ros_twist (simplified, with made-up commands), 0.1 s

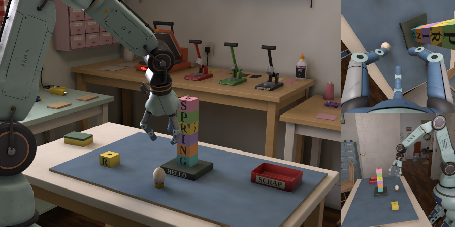R 427 -138 169, 31 9 -95, 59 -80 11, 52, tips 0 -34 146, 29 17 146, -30 17 146. Base. Camera -663 -801 586, 83 49 -27, 51 -86 1

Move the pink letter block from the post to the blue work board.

twist: {linear: {x: 0.042, y: -0.017, z: 0.092}, angular: {x: 0.23, y: -0.46, z: -0.54}}
gripper: {position: 0.052}
thumb: {thumb_x: 0.000, thumb_y: 0.000, thumb_z: 0.000}
index: {index_x: 0.000, index_y: 0.000, index_z: 0.000}
middle: {middle_x: 0.000, middle_y: 0.000, middle_z: 0.000}
cmd_vel: {linear: {x: 0.000, y: 0.000}, angular: {z: 0.00}}
